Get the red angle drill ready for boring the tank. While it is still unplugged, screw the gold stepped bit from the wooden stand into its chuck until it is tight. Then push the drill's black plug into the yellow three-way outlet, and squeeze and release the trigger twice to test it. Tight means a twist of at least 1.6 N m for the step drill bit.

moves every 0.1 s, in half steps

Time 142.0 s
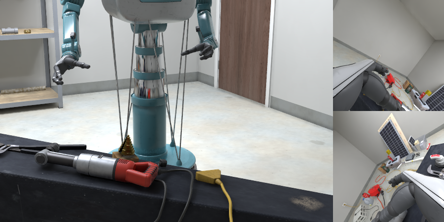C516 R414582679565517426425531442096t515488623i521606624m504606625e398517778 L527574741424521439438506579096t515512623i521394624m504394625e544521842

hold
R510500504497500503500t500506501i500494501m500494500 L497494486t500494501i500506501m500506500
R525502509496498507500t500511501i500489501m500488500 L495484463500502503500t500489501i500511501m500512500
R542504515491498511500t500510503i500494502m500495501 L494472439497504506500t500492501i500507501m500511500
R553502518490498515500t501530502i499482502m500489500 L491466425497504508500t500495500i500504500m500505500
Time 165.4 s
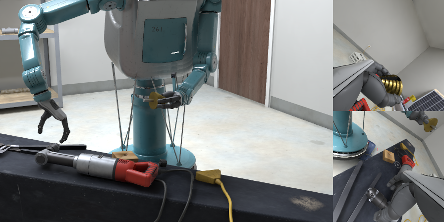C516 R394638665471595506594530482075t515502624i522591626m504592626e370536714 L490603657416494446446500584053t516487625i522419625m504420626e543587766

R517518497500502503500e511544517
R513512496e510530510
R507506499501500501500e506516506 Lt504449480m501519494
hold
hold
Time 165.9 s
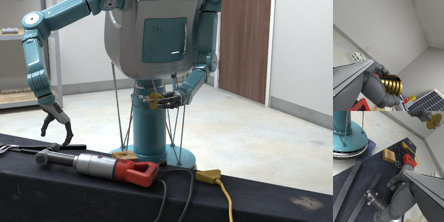C516 R396640664470595506593531482075t515502624i522591626m504592626e372544716 L490603657416495446446500584053t513487624i522419625m504419625e543587766

hold
hold
R493516501t500506500i499496500m500496500 L511492509507502504500t509449481
R489534503 L522486520517504509500
R484548504t500505500i500496500m500495500 L532478530525504512500
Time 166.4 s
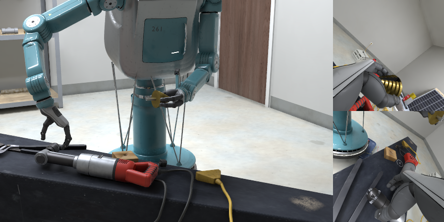C516 R395645664470595506593531482067t515507624i521588626m504589626e374546716 L493601659415495447447491585053t513487624i522419625m504419625e545588769

R483552503t500506500i500497500m500498499 L535474536528506515500
R483550503499502501500t501523498i500486499m500492499 L540470539529506516500
R484544504t500506500i500496500m500498500 L540470539531508517500
R489534503t499494500i500503500 L539470540531508517500t509449480
R493524501 L536472537528508515500
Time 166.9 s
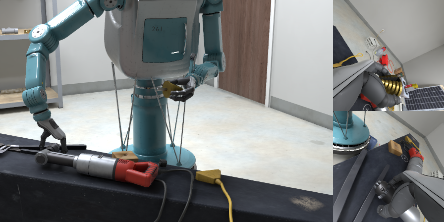C516 R391656665470595506593531481056t515513624i521583625m504584625e379556717 L503594670413497451456461581053t514487624i522419625m504419625e555589781

R496512501m500501500 L524482524517504509500
Rt500497500
hold
L499498499500500500500
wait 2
Rt500506500i500495500m500495500 L517488514513502507500
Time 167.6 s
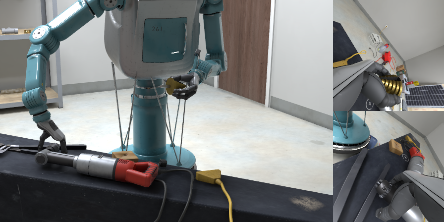C516 R391657665470595506593531481061t515509624i521585625m504585625e380557717 L505593672412498452458455579053t515487624i522419625m504420625e557589784

L533478532524506513500
Ri500495500m500495500 L540472539531508515500
Rt500504500i500495500m500495500 L539474537532508516500
Rt500504500i500495500m500495500 L535476533532506516500
Rt500504500i500495500m500495500 L531478529532508516500
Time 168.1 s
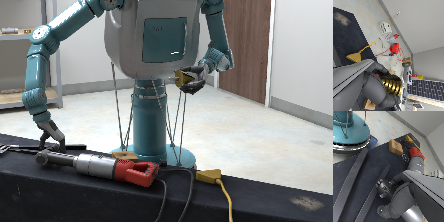C516 R391657665469595506593531481046t515516624i521577625m504577625e380557717 L515587681410498456469431566053t515487624i522419625m504419625e566588788

Rt500504500i500495500m500495500 L525482523531508517500
R500498500t500504500i500495500m500495500 L521484519529508516500
R500486500499500496500t500504500i500495500m500495500 L517488517531508515500
R497474500499500493500t500504500i500495500m500495500 L518488516532506516500
R487470501499498493500t500504500i500495500m500495500 L518488516532506516500
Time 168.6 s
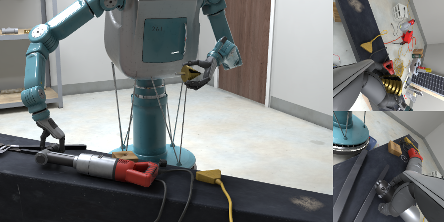C516 R391655665472596506594529481035t515522624i521572626m504571626e378555717 L520584686408496461485412545053t516487624i522418625m504420625e574585785

R476468504499498496500t500504500i500498499m500498499 L518488516531508517500
R466462505499500496500t500504500 L517488517529508516500
R463462508499500493500t500504500i500494499 L518488519531508515500
R473460507497500483500t500504500i500497499m500493497 L517486517531508515500
R484456504495500474500t500504500i500498499m500494497 L517488517529506516500t507449481i497537489
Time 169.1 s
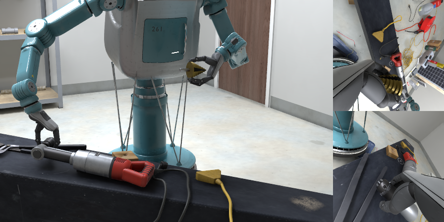C516 R386648666479598504596521481038t515528624i521582626m504579628e375551720 L524581691406493466501402518053t517487624i522418625m504420625e580582781

R497452500493500470500t500503500i500501499 L514490514525506515500
R507450502493500467500t500503500i500501500m501495498 L511492511521504510500
R518448513492504466500m501495498 L508494506511502506500t502449481i502536490m502519495
R528450529491510467500t501508498i500494500m500495498 L503498503504502501500
R538454542491514467500t503529488i500478497m500490497e497504578 Lt498449481
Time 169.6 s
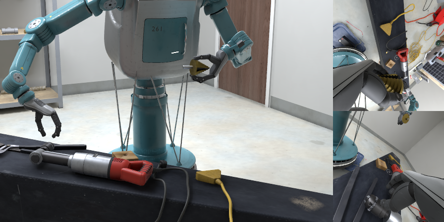C516 R389637668504600499597496478034t515532624i521584626m504576626e373550729 L527579693406490467509400503052t522487625i519418625m504421625e582581779

R542454546489516469500t499498500i500500499m500498500
R545454549489516469500t499493503i500502500m500497501
R543458545489516472500t498488505i500500501m500497501
R529474527493510482500i500496501 Lt501450481
Rt500502500i500495500m500495500
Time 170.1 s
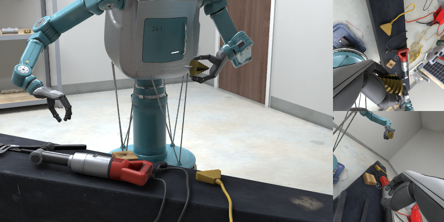C516 R401625679528595487589469467021t515535624i521573626m504568625e375550749 L527579693406491468509400503053t517487624i521418625m505420625e582581779

Rt500503500i500494500m500495500
Ri500494499m500495500
Rt500502500i500494500m500495500
Rt500503500i500495500m500495500
Ri500496500m500495500
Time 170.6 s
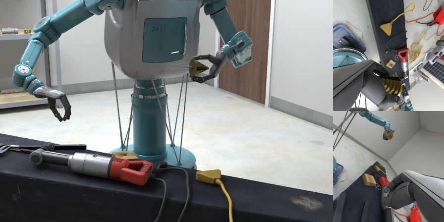C516 R401625679529595487589468467009t515539624i521565625m504561625e375551749 L527579693406491468509400503053t515487624i521418625m505419626e582581779

Rt500503500i500495500m500495500
Rt500503500i500495500m500495500
Ri500495500m500495500
Rt500502500i500495500m500495500
Rt500490500i500502500m500507500
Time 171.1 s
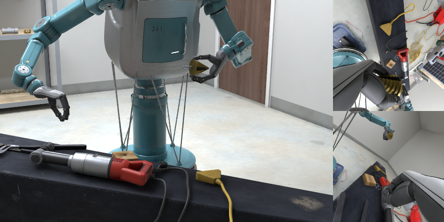C516 R401625679529595487589468467000t515543624i521558626m504553625e375551749 L527579693406491468509400503053t515487624i521418625m505419626e582581779

Rt500484500i500509500m500514500
Rt500480500i500515500m500518500
Rt500481500i500517500m500518500
Rt500481500i500517500m500518500
Rt500483500i500516500m500517500
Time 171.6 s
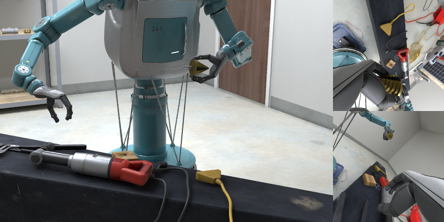C516 R401625679529595487589468467046t515517624i521578626m504578625e375551749 L527579693406491468509400503053t515487624i521418625m505419626e582581779

hold
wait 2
Rt500499500
hold
hold
R499502496501500504500
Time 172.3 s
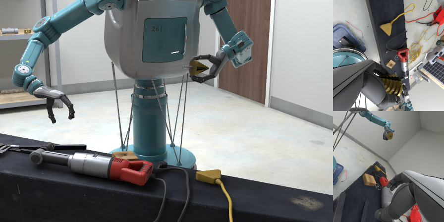C516 R401625679529595487589469467068t515505624i521588626m504588625e375551749 L527579693406491468509400503053t515487624i521418625m505419626e582581779

R496504490503498511500
R493508482507494521500
R490512476508492528500
R489516472509492533500
R488516473511492534500
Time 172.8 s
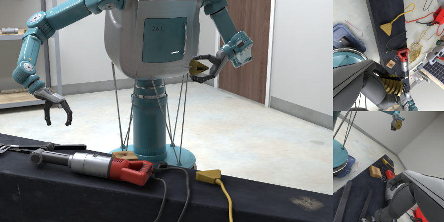C516 R398628674507600495595491470068t515505624i521588626m504588625e371545741 L527579693406491468509400503053t515487624i521418625m505419626e582581779

R489516472511490534500
R489516472511490534500
R489518472509492533500
R489518472511492531500
R489520477509494527500
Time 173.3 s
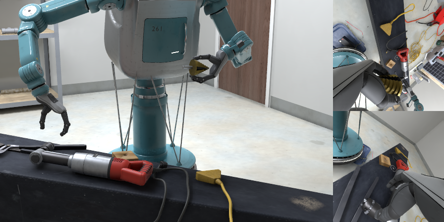C516 R394633667478597504595522479068t515505624i521588626m504588625e369536722 L527579693406491468509400503053t515487624i521418625m505419626e582581779

R488522484507494521500e508492451
R489526491503496514500e509508472 L499498501
R489530497 Lt506450481
R489528500
R491526503
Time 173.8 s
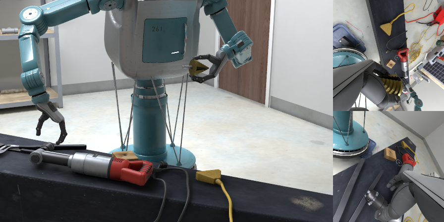C516 R391639665470595506593531481068t515505624i521588626m504588625e371538715 L527579693406491468509400503053t515487624i521418625m505419626e582581779

R496518501
hold
L500498500
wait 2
R494514500t500505500i500496500m500495500
R489530500
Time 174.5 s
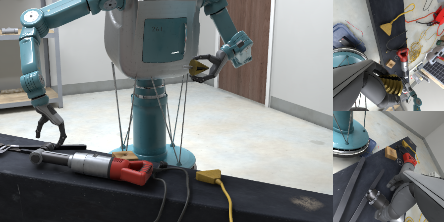C516 R390642665470595506593531481068t515505624i521588626m504588625e372541715 L527579693406491468509400503053t516487624i521418625m505419626e582581779

R486544503t500501500i500501500m500499500
R484548501t500514499i500491499m500496499
R486546503t500501500i500498500m500499500
R489538503t500513499i500491500m500494500
R491528503t500495500i500503500m500501500
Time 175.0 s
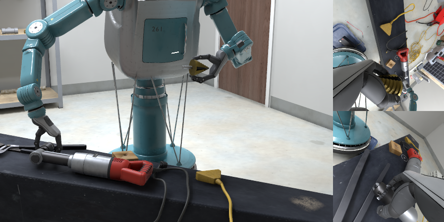C516 R386654666470595506593530481051t515516624i521580625m504582625e377552716 L527579693406491468509400503053t516487624i521418625m505419626e582581778

R493520501
R496512501
hold
hold
Rt500504500i500497500m500497500
Rt500506500i500495500m500495500
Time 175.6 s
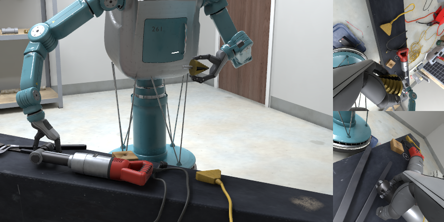C516 R386656666470595506593530481054t515513624i521581625m504582625e379554715 L527579693406491468509400503053t516487624i521418625m505419626e582581779

hold
Rt500504500i500495500m500495500
Rt500504500i500495500m500495500
Ri500495500m500495500
Rt500503500i500496500m500496500
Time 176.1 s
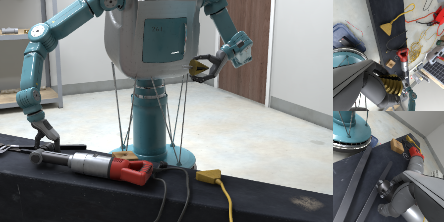C516 R385657666470595506593531481041t515519624i521574625m504575625e379555715 L527579693406491468509400503053t516487624i521418625m505419626e582581779

Rt500504500i500496500m500496500
Ri500496500m500496500
Rt500504500i500496500m500496500
Rt500504500i500496500m500496500
Rt500504500i500496500m500496500
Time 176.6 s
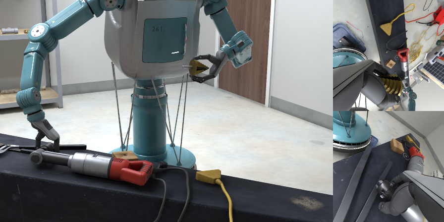C516 R385657666470595506593531481028t516525624i521567625m504568625e379555715 L527579693406491468509400503053t516487624i521418625m505419626e582581778

Rt500504500i500496500m500496500
Rt499504500i500496500m500496500
Rt499504500i500496500m500496500
Rt500504500i500501500m500496500
Rt500502500m500496500
